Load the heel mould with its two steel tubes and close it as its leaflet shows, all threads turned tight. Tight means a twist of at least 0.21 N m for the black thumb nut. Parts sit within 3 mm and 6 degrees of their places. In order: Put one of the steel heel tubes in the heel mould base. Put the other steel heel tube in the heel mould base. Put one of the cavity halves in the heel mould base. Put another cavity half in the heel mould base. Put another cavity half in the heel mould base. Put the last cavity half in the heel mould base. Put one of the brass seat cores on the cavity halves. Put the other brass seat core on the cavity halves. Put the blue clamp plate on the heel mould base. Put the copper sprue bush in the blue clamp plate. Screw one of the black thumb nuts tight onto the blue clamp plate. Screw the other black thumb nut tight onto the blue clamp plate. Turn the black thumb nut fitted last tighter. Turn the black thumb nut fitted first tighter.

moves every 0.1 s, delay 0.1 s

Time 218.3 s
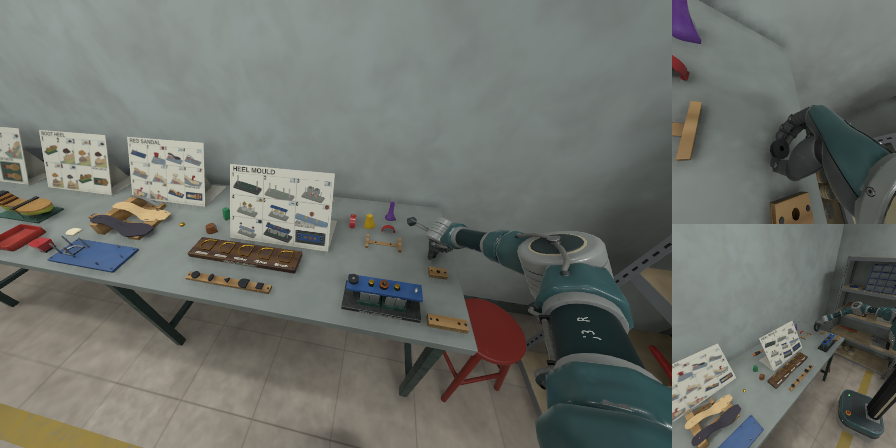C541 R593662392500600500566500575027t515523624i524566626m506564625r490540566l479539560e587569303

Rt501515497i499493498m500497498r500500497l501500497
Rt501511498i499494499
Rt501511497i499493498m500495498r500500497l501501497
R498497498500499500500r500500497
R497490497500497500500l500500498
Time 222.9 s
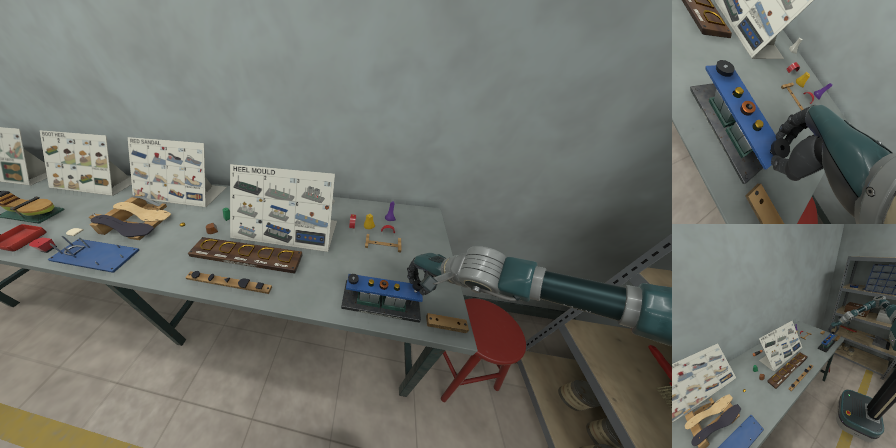C541 R558635340498600500468500595024t515525624i524564625m506565625r490543556l478542551e620555263

hold
hold
R499500499
hold
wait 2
R498504499499500499500
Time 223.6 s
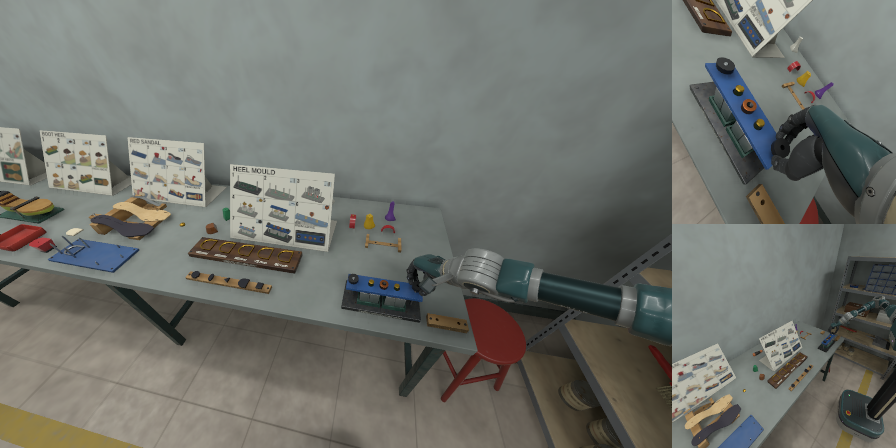C541 R558637341498600500468500595024t515526624i524564625m506565625r490543556l478542551e620556263

R498507499499500498500
R498506499
R498502498500500499500
R499500498t500512498m500495498
Rt501513497i499492498m500494497
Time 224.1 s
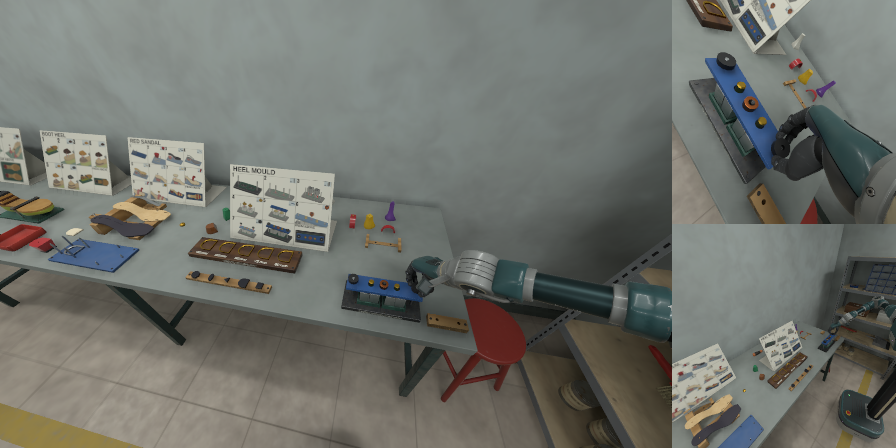C541 R558639341500600499469501595024t515526624i524564625m506565625r490543556l478542551e619556265

R499500498500501500500t501516496i498491498m500492497
R499500498500508500500
R498501498500517500500
R499501498500532499500
R499501498500545500500
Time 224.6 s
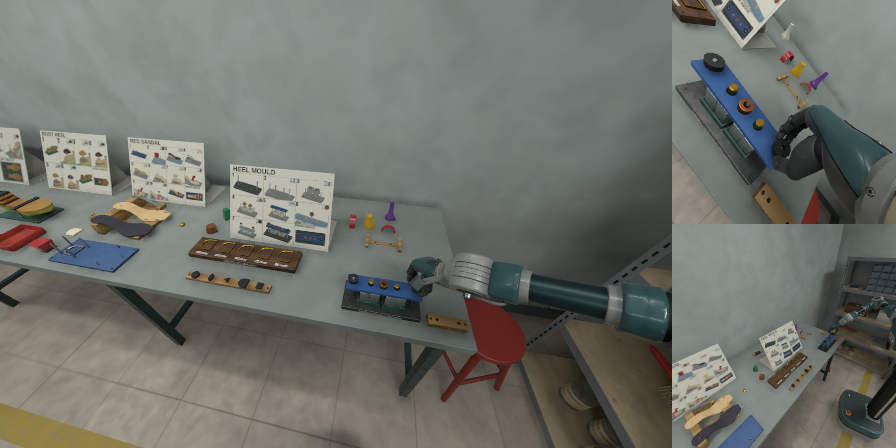C541 R558639341500600499485501599023t514526624i524564625m506565625r490543556l478542551e619557266

R498501499500553500500e482504537
R498501499500556500500
R498501499500557499500
R498501498500557499500
R498501498499557500500
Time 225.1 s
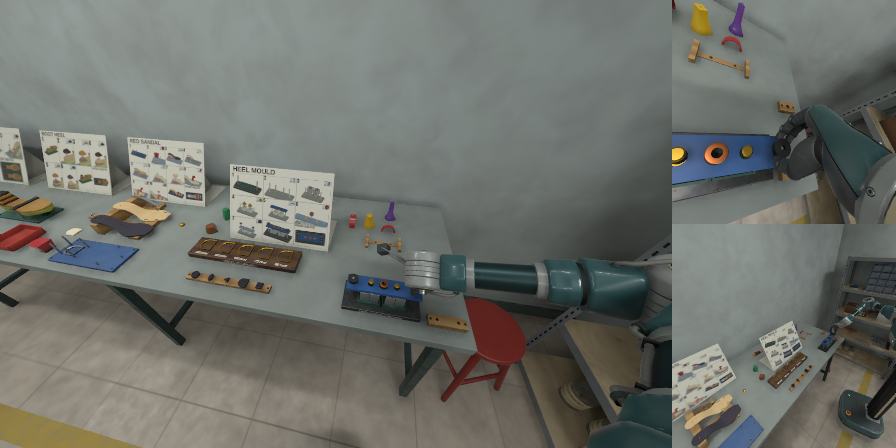C541 R558639341500600499574500568023t513526624i524564626m506565625r490543556l478542551e608560284

R498501498499558500500t504515496i499491497e471511530
R498501498499558500500e470504528
R498501498499557500500e470490527
R498501499500557500500e472482524
R498501499500558500500e479485517
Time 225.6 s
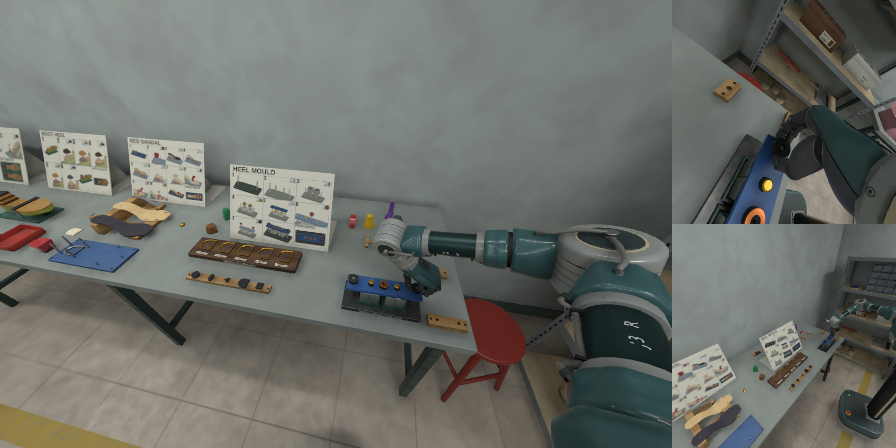C541 R558639340501600499596499471023t515527624i524564625m506565625r490543556l478542551e593562300

R498501499500558500500
R498501500500558500500e496507502
R499501500500558500500
R499501499501558500500
R499501499501557501500
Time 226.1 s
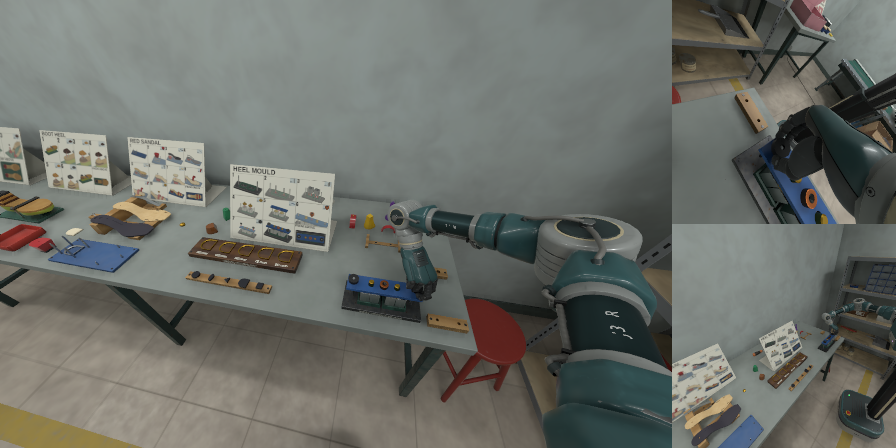C541 R558639340501600498532498405023t515527624i524564625m506565625r490543556l478542551e588560304

R499501499501557501500
R499501500501558500500
R499501500501558500500
R500501500502558500500
R500501500502558500500
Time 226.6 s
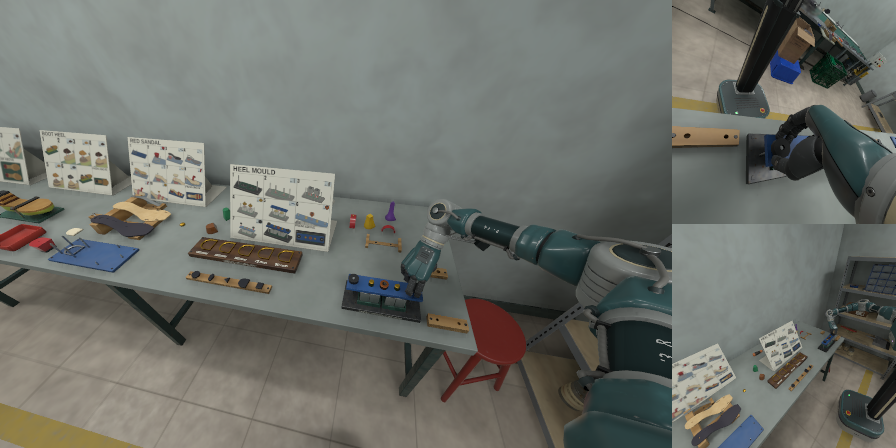C541 R558639340501600498428500431023t515526624i524564625m506565625r490543556l478542551e600564293

R500500500502558500500
R500500500501557501500
R500500499501539501500
R500500499501517501500
hold
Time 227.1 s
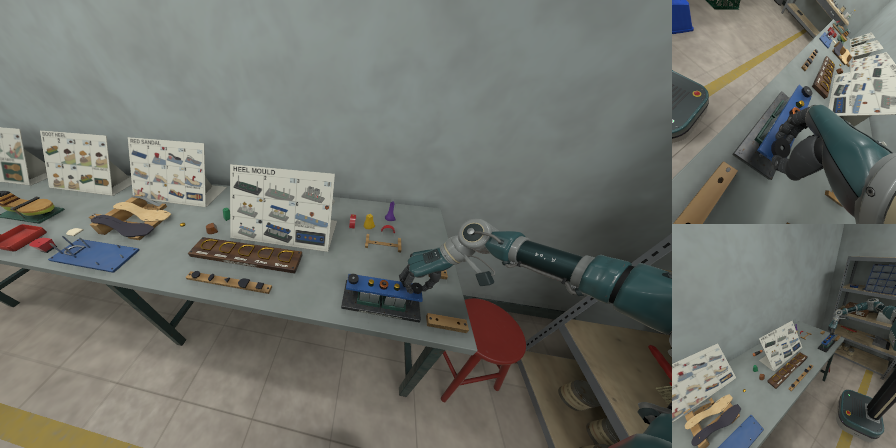C541 R558639341501600498400501508023t514526624i524564625m506565625r490543556l478542551e614562275

hold
R500500499501499500500t502513497i498492498m500494498
R500499499500497499500t501505499i499497499m500497499
R500499499500496499500t500499500i500501500m500501500
R500500499500495500500t500499500
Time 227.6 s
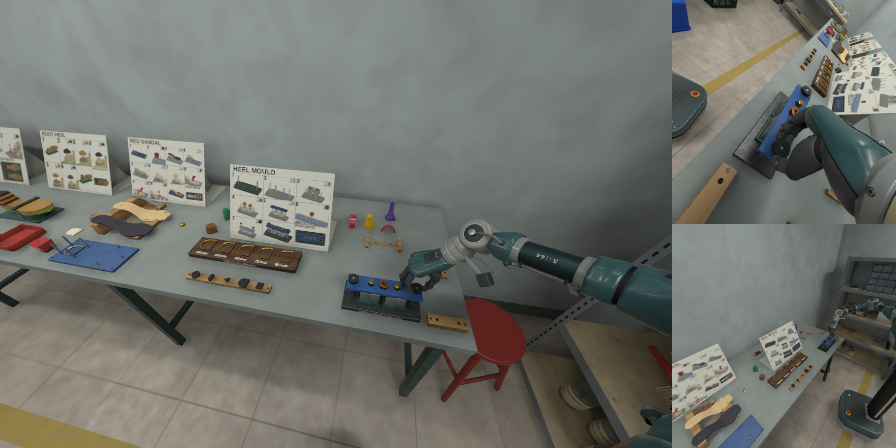C541 R558639340501600498400501509024t515526624i524564625m506565625r490543556l478542551e615562274

R500500499500489500500t500498500i500501500m500502500
R500500499500481500500t500498500i500502500m500502500
R499500499500466500500t500497500i500502500m500502500e483502527
R499499499500452500500t500499500i500502500m500502500
R498498500500445500500
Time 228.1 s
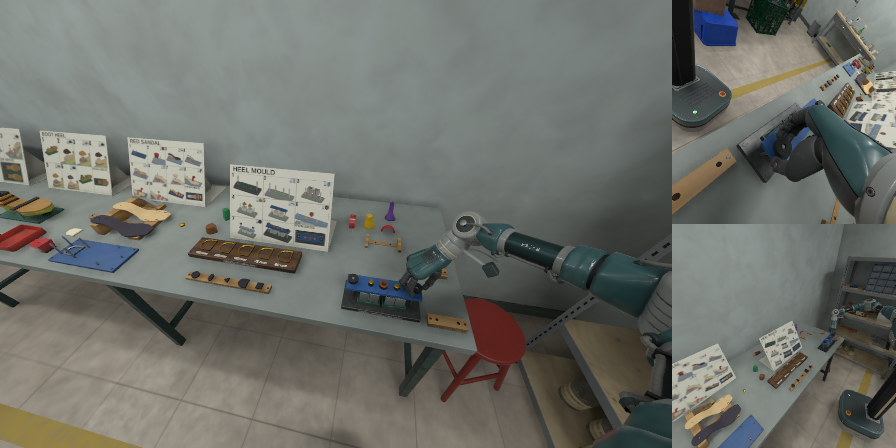C541 R558640340500600499405500469031t515523624i524568625m506569625r490543556l478542551e611563280

R498499499499444499500i500503500m500502500r500499502l500499501
R498499499499444499500m500501500
R499499499499444499500r500498506l501498505
R499499499500443499500i499501500r500499504l501498505e473495524
R499499499500443499500l500499503
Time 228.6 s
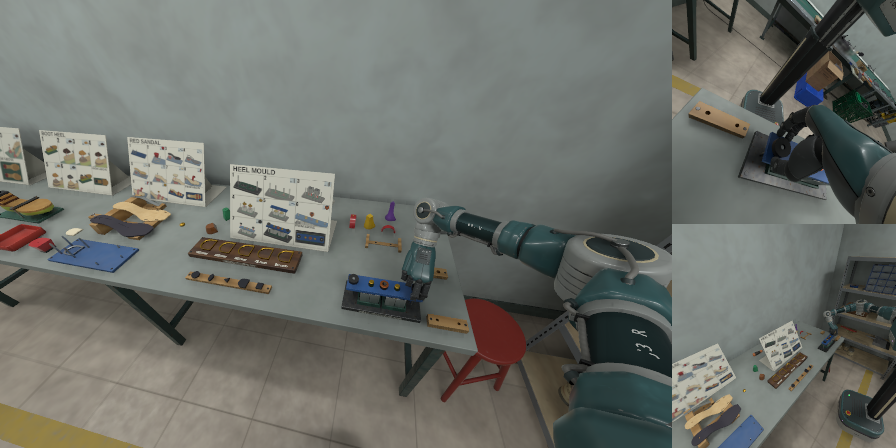C541 R558639340500600499467499406033t515523624i524571625m506571625r490541558l478540553e595564297

R499499499500443499500t500499500m501501500r500500502l501499503
R498499499499444499500r500500502l500500502
R498499500500444499500
R499499500500444500500r500500502l500500502e500487501
R499499499500444500500r500500502
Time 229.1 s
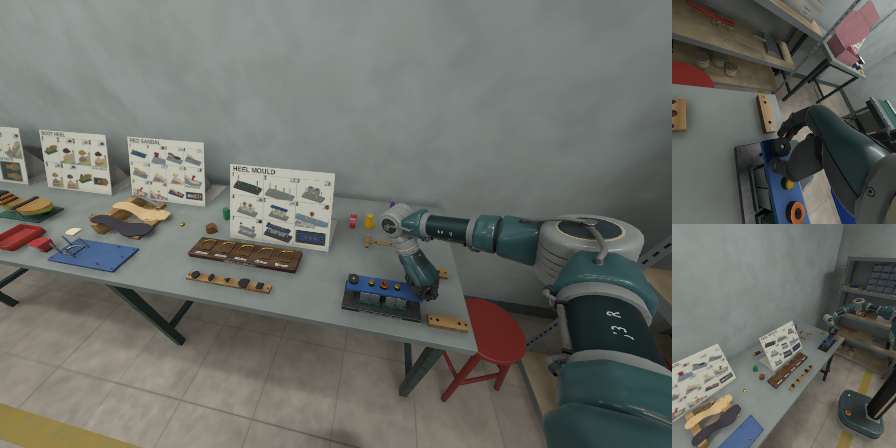C541 R558639340500600499564499423034t515522624i523571625m507572625r490541563l478539558e589560303

R499498499500444499500r500500502
R498498499500444500500
R498499499500444500500r500499501
R499500499500444500500e522487480
R499499499500444500500
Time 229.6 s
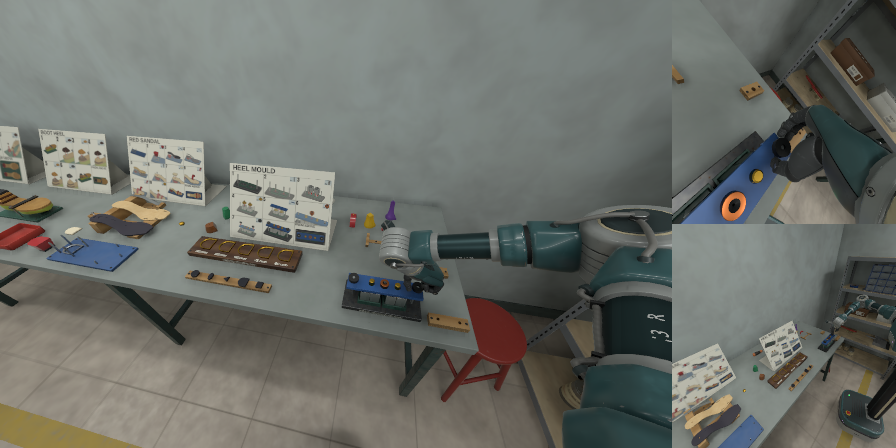C541 R558638340500600499599500516035t515522624i523571625m507572625r490541565l479539559e595552298

R498499498500444500500e536501462
R499500498500445500500e538512454
R500500498500445500500e537513449
R500499499500445500500e532510449
R501498499501450501500
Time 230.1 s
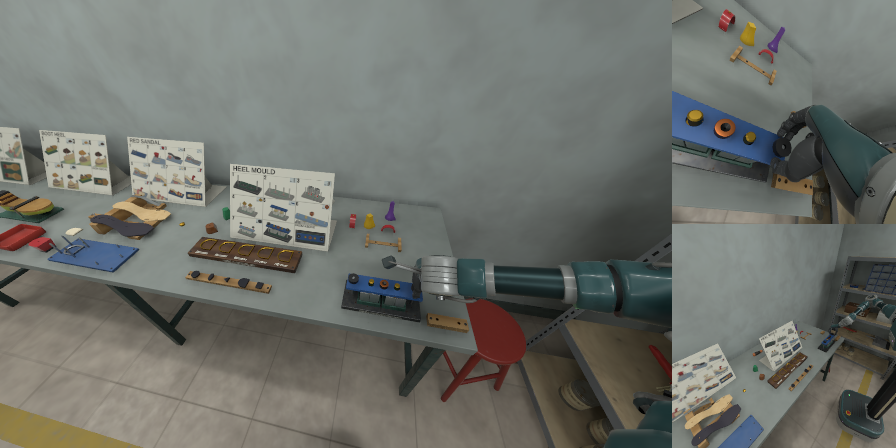C541 R558639340501600497528502596035t515522624i523571625m507572625r490540566l479539559e612554279

R500499500500455501500
R500499500500465501500
R500499501501481501500
hold
hold
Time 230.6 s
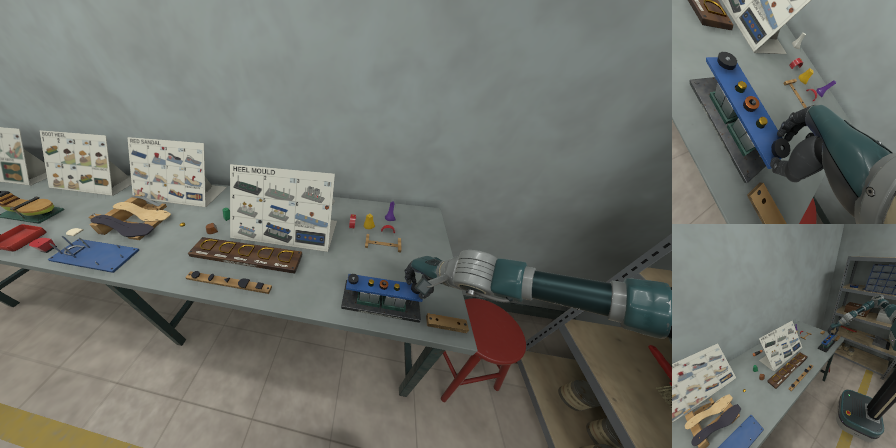C541 R558639340501600499468502595035t515522624i523571625m507572625r490540566l479539559e618554266

hold
R500500499500502500500t500504500i500495500m500496500
R500500499500503500500m500495500
R499500499500504500500i500495500
R499500499500505500500t500499500i500495500m500495500
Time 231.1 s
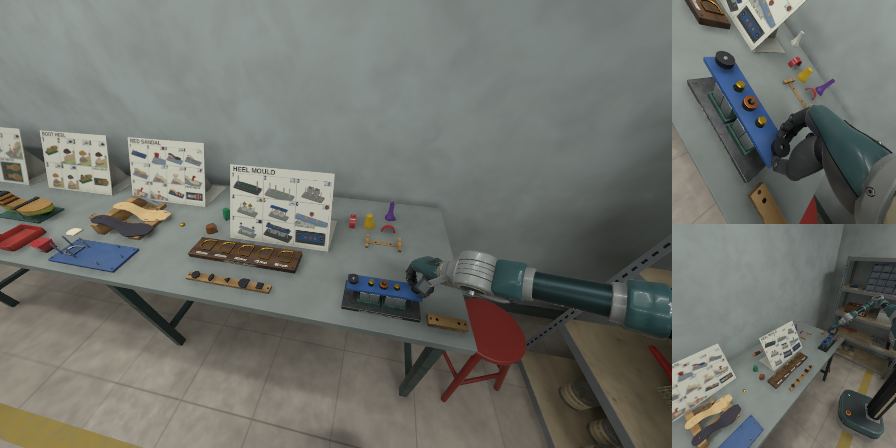C541 R558639340501600498471502596028t515524624i523567625m507568625r490540566l479539559e619554266

R499499500500511500500t500498500i500495500m500495500
R499499499500519500500t500501500i500499500m499500500
R499500498500533500500t501509499i500498499m499498499r500500499
R499500499500545500500t501515497i499494498m499495497r500500497l501501498
R499500500501552500500t501515497i499492498m500493497
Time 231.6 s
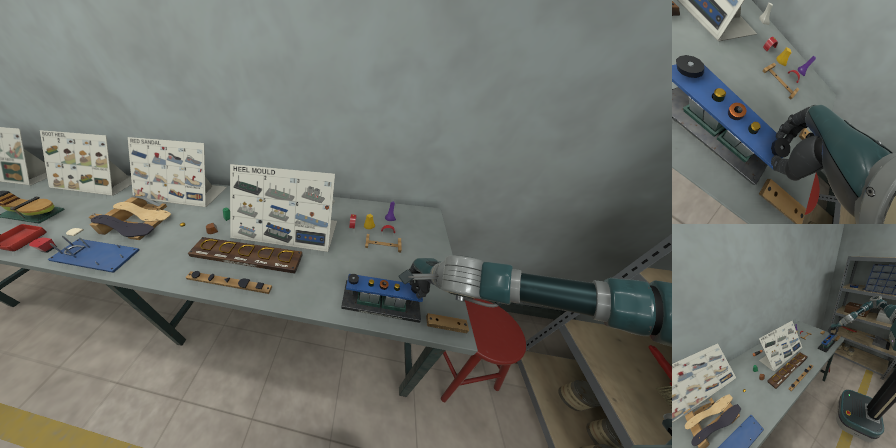C541 R558639340500600498509502600025t515526624i524565626m506567626r490540565l479539559e617556269

R499500500501555499500t501514496i498491497m500492497r500500497l501501497
R499500500500556499500i499493497r500500497e470506544
R499500499500556499500t502516496i498491498m500491497l500500498
R499500499500556499500r500500497l500500498
R499500499500557500500
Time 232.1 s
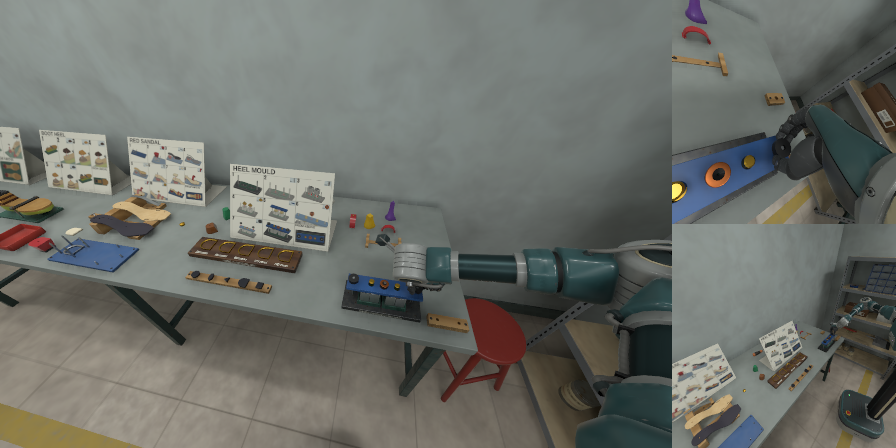C541 R558639340501600499589500546023t514527624i524564625m506566625r490540561l479540555e604560290

R499500498499557500500t503517496r500501497l500501498e474503524
R499501498499556500500e474489523
R499501498500556500500l500501498e475482521
R499500499500557500500i499491497r499501498l500501498
R499500499500557500500e491505506
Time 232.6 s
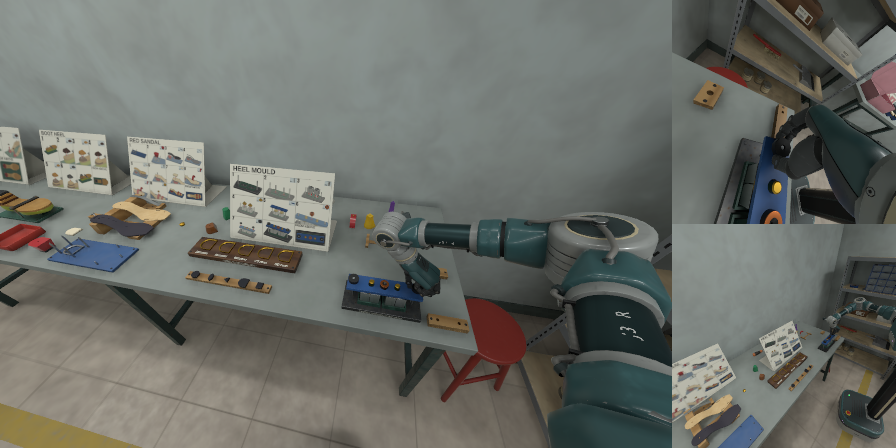C541 R559639340501600499585499448023t515527624i524564626m507566625r490541558l479541552e590558302

R499501499500556501500
R499501499501556501500m499491497r500502499
R499500499501556500500
R499500499501556500500
R499501499501556500500e521504482
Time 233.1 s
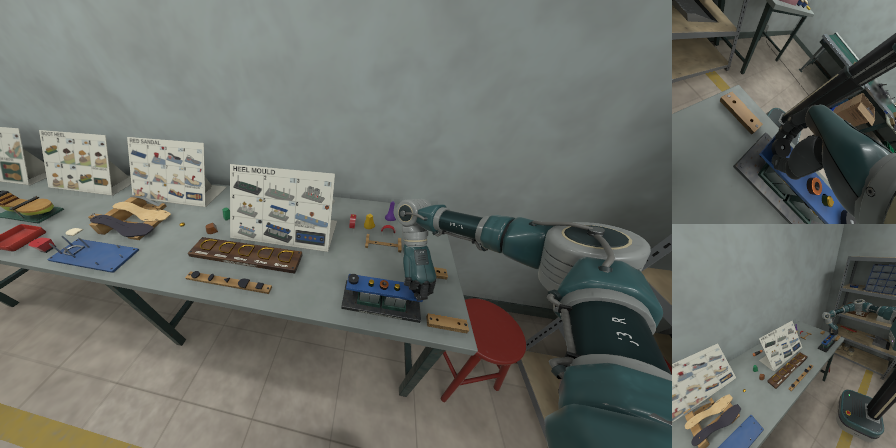C541 R558639340501600499509498400023t515527624i524564625m506566625r490543556l478542551e590563302

R499500499501556501500
R499500499501557501500
R500500499501557500500
R500500500501556500500
R500500500502556500500
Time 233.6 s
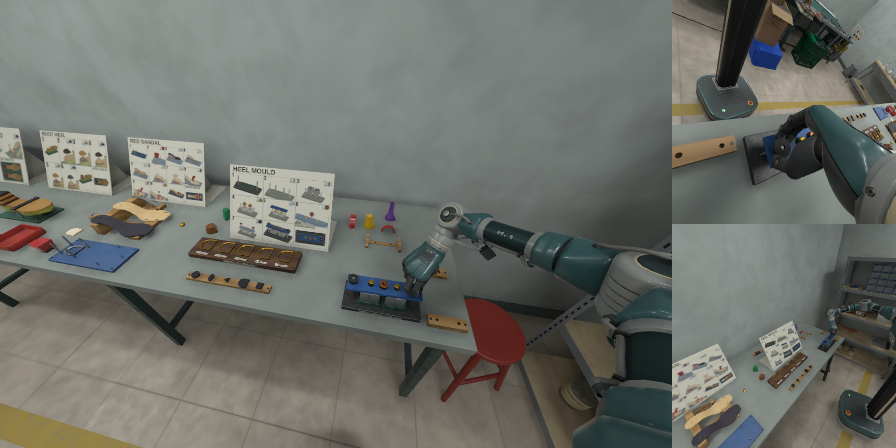C541 R558639340501600498414500449023t515527624i524564625m506566625r490543556l478542551e604564289

R500500500502555500500
R500499500502538500500
R500499500501516501500
hold
hold
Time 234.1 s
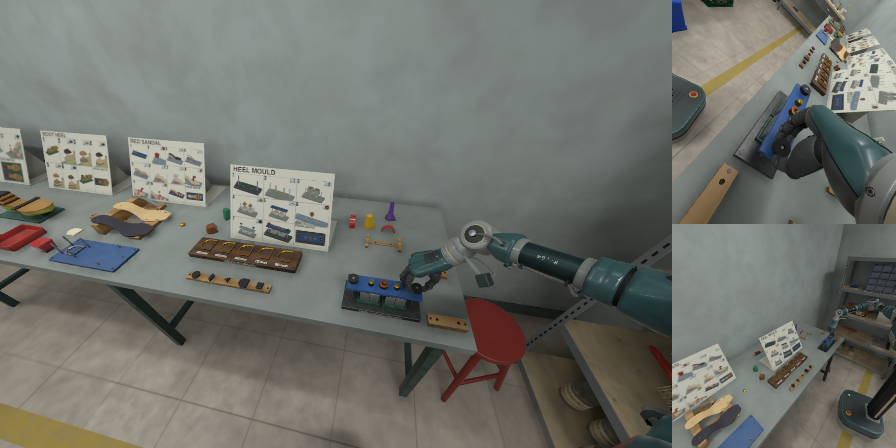C541 R558639340500600498401500512023t515527624i524564625m506566625r490543556l478542551e615562274

R500499500501498499500t502514496i498492498m500492497
R500499500501497499500t501506499i499497499m500497499
R500499500501496499500t500499500i500501500m500501500
R500499500501494500500
R500500500501488500500t499498500i500501500m500502500
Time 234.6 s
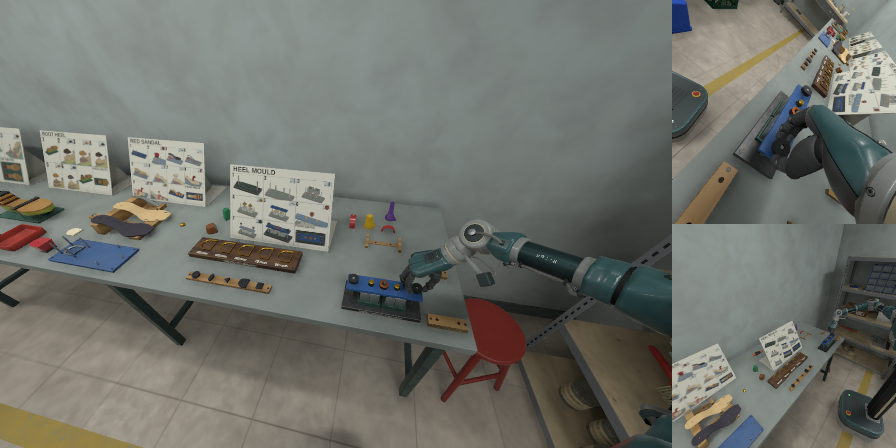C541 R558639340501600498400501508026t516526624i524566626m506567626r490543556l478542551e615562274

R499500499500480500500t499498500i500501500m500502500
R499500499500465499500t499495500i500504500m500504500
R499500499500452499500t500496500i500505499r500499502l500499504
R498500499499445500500t500498500i499505499r500498506l500499503
R498499499499443500500i499502500r500498504l501498506e467501538
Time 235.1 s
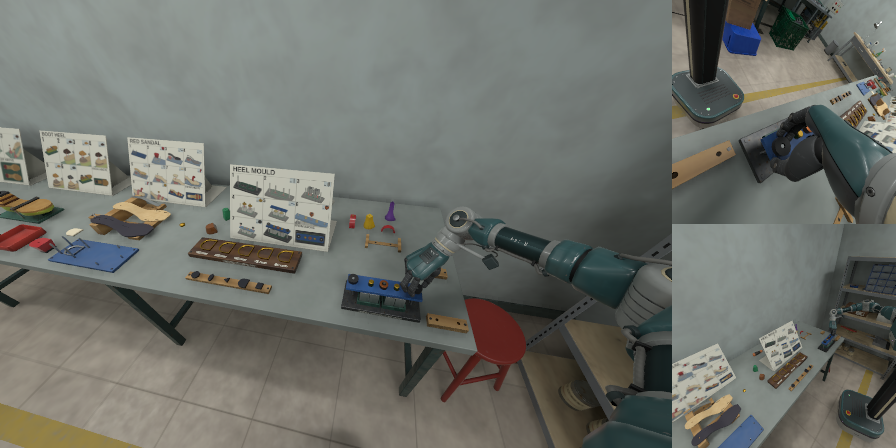C541 R558640341500600499413500451035t515521624i524571625m506571626r490542557l478541553e608565284

R499499498499443499500t500501500i499500500r500497504l501499504
R499498499500443499500r500499505l500500503
R499499499500444499500i500499500l500500502
R499499499500444499500
R499499499499443499500r500500502
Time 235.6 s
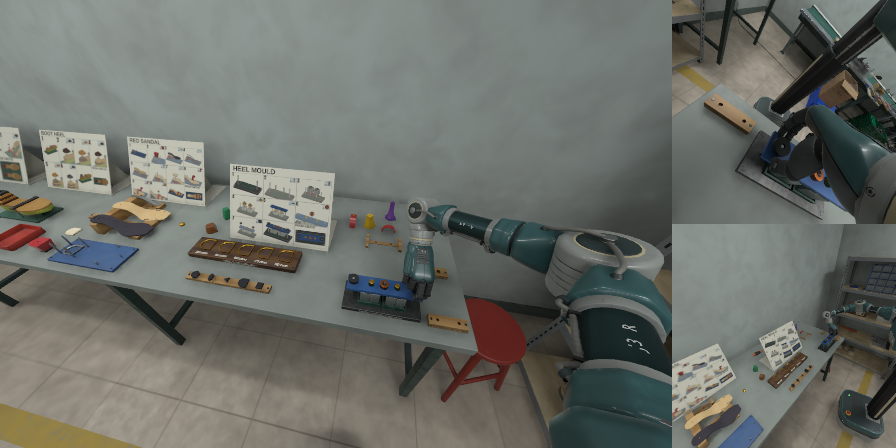C541 R558639340500600499497499400035t515522624i523572625m506572626r490540565l478540558e593564299

R499499499499443499500r500500501l501500501e486483511
R499499499500443499500e492477507
R499499499500443499500
R499499499500444499500
R499498500500444500500
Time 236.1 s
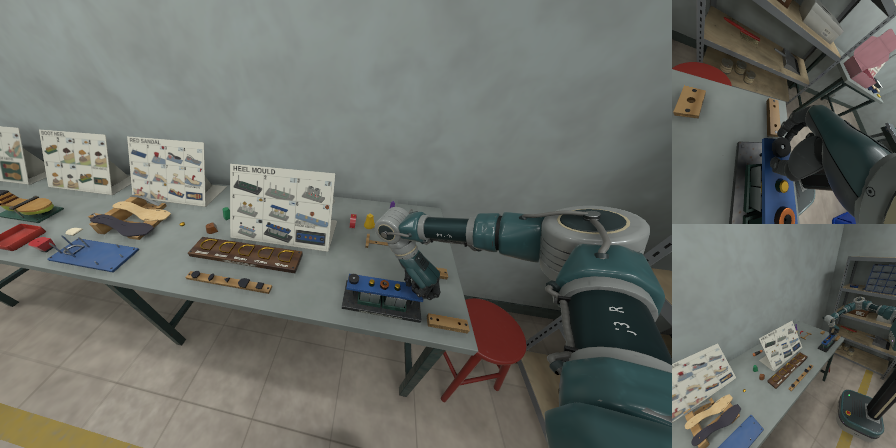C541 R559639340501600498585499447034t515522624i523572625m506572626r490540566l479539559e588557304

R499499499500444500500
R499499498500444500500
R499499498500445500500
R499499499500445500500
R498499499500444500500e534504463
